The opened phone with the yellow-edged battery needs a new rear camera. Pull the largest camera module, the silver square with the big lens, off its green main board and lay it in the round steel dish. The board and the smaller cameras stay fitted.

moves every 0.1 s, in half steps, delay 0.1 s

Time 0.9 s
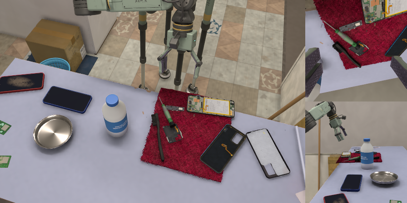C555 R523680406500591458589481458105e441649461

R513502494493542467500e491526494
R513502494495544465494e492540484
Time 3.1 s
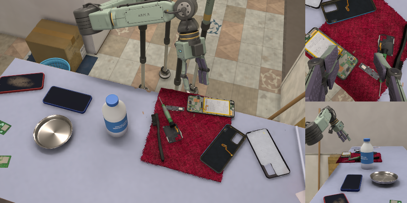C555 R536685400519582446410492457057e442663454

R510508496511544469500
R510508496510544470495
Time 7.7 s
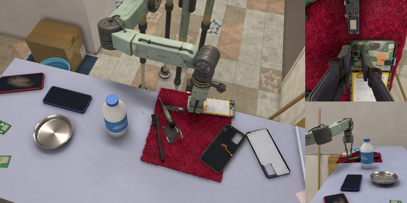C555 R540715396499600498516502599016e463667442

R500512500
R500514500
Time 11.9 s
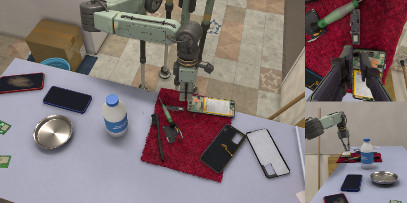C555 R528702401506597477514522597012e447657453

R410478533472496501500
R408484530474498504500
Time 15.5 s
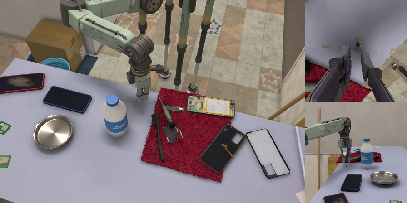C555 R489714408500600500467500595016e424666470

R490512499
R490512499
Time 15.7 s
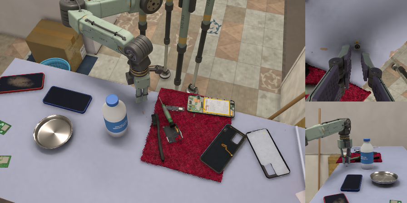C555 R488715408500600500467500595016e424667470

R490512499
R493512500
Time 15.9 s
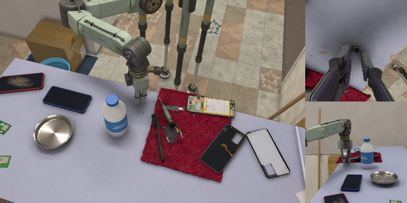C555 R487717408500600500467500595016e423668471

R496512500
R497512499500498500500
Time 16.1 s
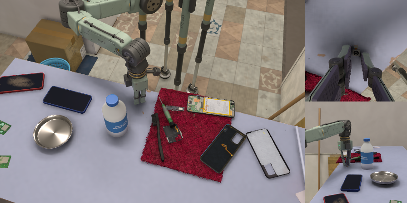C555 R486718408500600500467500595016e423668471

R499508498
R502506499
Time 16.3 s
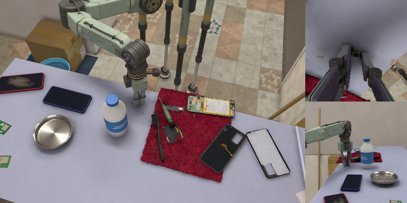C555 R486719408500600500467500594016e422669471

R502508499
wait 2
R500510500
R500512500500500500492
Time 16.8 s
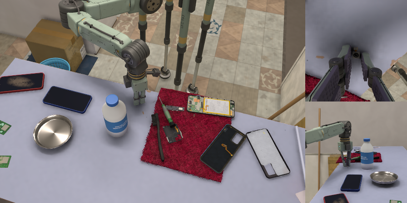C555 R486719408500600500467500594016e422669471

hold
hold
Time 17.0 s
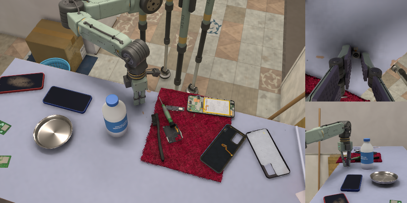C555 R486719408500600500467500594015e422670471

R502512499
hold
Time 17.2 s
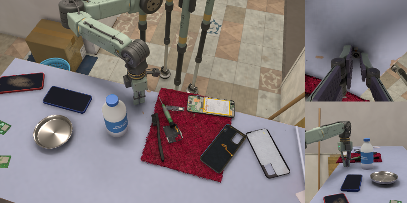C555 R486719408500600500467500594012e422670471

hold
R502510499500500500507
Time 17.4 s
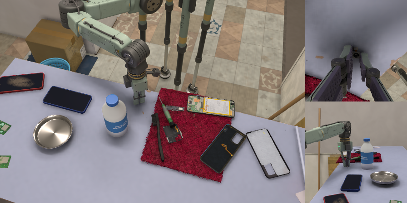C555 R486719408500600500467500594011e422670471

R502506499
R502498499
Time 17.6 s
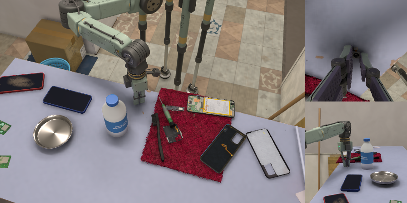C555 R486719408500600500467500594011e422670471

R502492499
R502486499e503486501
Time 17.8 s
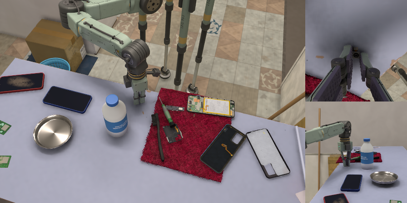C555 R486719408500600500467500594011e422669471

R500484500
R500486500
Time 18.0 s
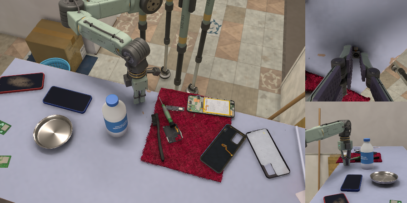C555 R486717408500600500467500594011e423668471

R500492500
R500496500
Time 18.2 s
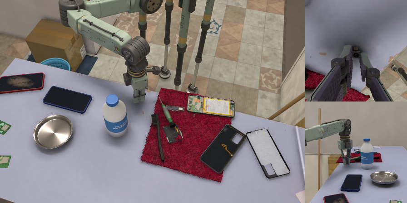C555 R486716408500600500467500594011e423667471

hold
hold
R497492499496500500500
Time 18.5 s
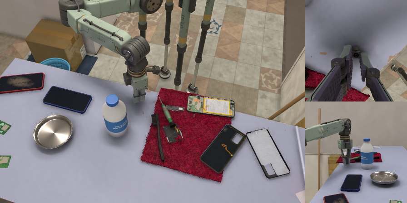C555 R486716408500600500467500594011e423667471

R493480500488500500500
R484468501479500501500
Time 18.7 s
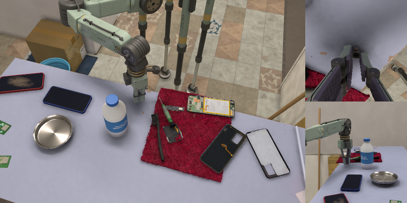C555 R486715408500600499467501594011e423667472

R469462500472500504500
R455462500467500504500
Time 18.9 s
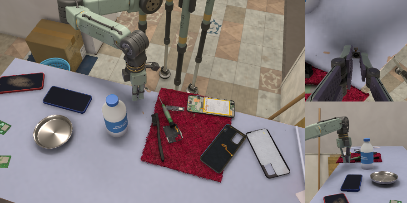C555 R484712408499600491467508594011e420665475

R442468501465500505500
R428474498466502510500e460496582
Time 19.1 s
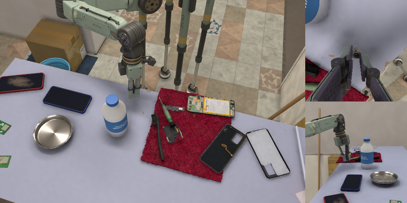C555 R480707408497598479466519592011e417664481

R419480495468502513500
R410484488470502516500
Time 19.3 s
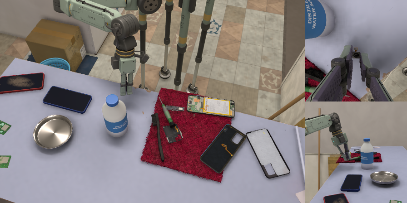C555 R472705408494594467466529589011e412664490

R402488484475502516500
R399490478484502515500e482510554
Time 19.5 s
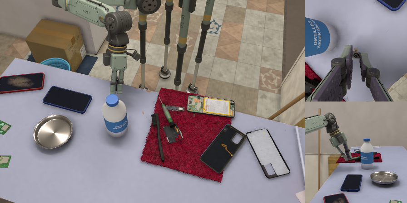C555 R463703407488589456465537586011e409665498

R403492474493502511500e491504534
R409494465499504510500e495502515
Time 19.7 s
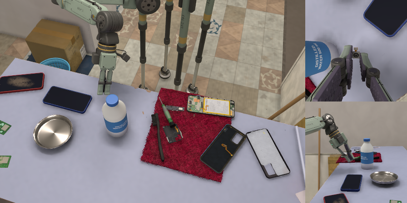C555 R451701405483585451463541583011e407667505

R407496457501504509500e500502500
R413496448506502506500e506496480
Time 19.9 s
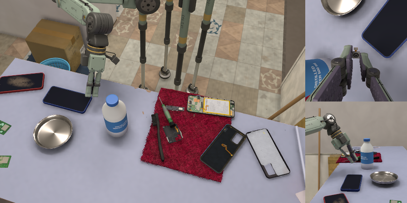C555 R441701401480585451463540584011e407667506

R421498441513500501500e512494459
R429500436520502494500
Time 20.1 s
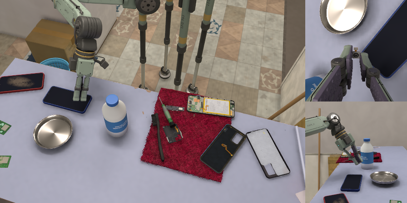C555 R432700396478585452462538585011e407667505

R441504433527502490500
R455506436532500487500
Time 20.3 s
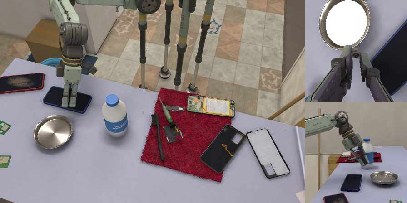C555 R423700389480589459464532587011e409667498

R467510440531500485500
R477514448529500486500
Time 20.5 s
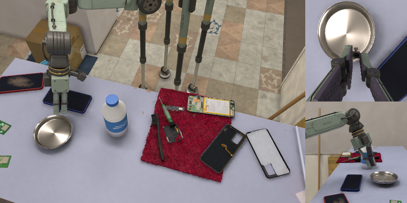C555 R418701382484594470465523591011e413666487

R485518453529500486500
R493522462528500487500
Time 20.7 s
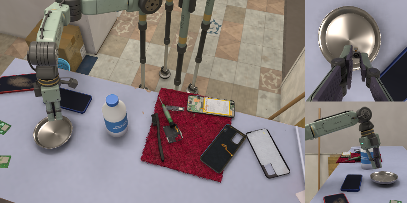C555 R414703377490598481466515593011e420667476

R498526475524500490500
R500522486516500492500
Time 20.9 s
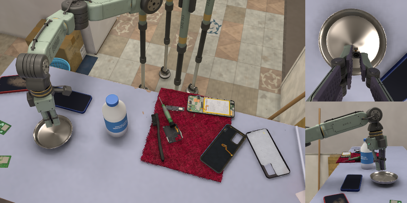C555 R413705373496600491467507594011e428667465

R502514492510500496500
R502508496
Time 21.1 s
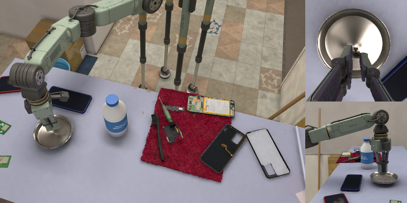C555 R413707371499600498467502594011e436668457

R503504498502500499500
hold
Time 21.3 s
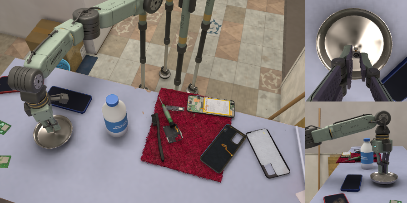C555 R413708371500600500467500594011e438668455

hold
hold
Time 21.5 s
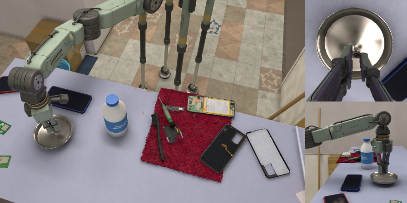C555 R413709370500600500467500594011e439668455

R500502500
R500508500
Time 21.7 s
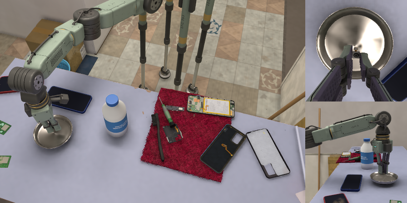C555 R413709370500600500467500594011e439668455

R500510500
R500510500
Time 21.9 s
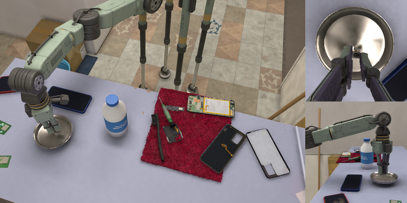C555 R413710371500600500467500594011e439668455

R500510500
R500512500
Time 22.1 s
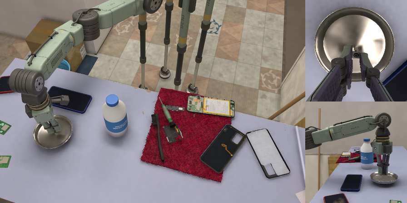C555 R413710371500600500467500594011e438669455

R500512500
R500512500
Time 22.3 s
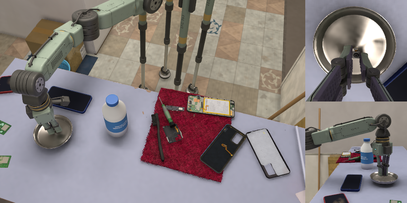C555 R413712370500600500467500594011e437670455

R500510500
R500510500
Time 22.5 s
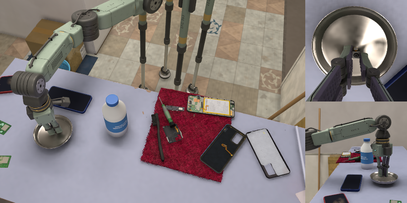C555 R413713370500600500467500594011e437670456

R500510500
R500510500
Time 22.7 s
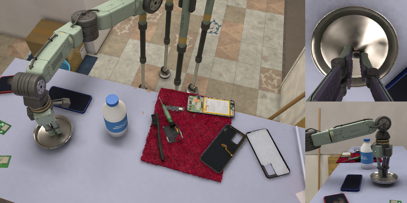C555 R413714370500600500467500594011e436671456

R500512500
R500512500
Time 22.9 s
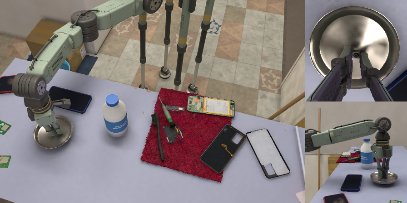C555 R413715370500600500467500594012e436672456

R500500500
hold
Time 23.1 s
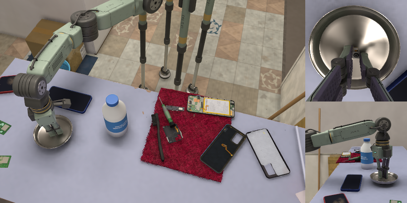C555 R413715371500600500467500594011e436672456

hold
hold
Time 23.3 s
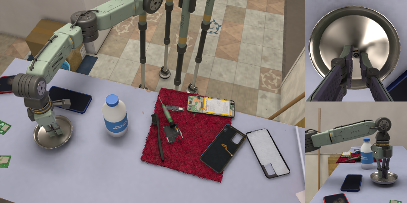C555 R413715370500600500467500594011e436672456

hold
hold
R500500500500500500510
